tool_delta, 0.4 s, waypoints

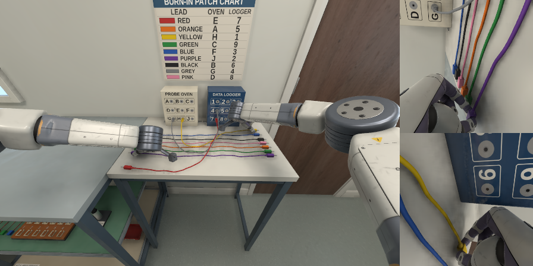R 281 384 598, 71 71 -1, 0 1 100, 1, tips 15 36 123, 16 58 125, 7 44 67, -10 41 59, -21 39 54. L -269 382 418, -71 70 2, -4 -1 -100, 0, tips 15 -36 124, 17 -57 125, 7 -44 71, -10 -40 63, -21 -39 57. Base. Head 0 34. Camera 399, 0 56 83, 100 0 0

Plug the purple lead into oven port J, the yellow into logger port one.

R469474467482500483499t501504499i501496499m500500496r500501497l500502498 L468493456517500517501t502484494i502516494m500500495r500500495l500499496 B500500500 E499500
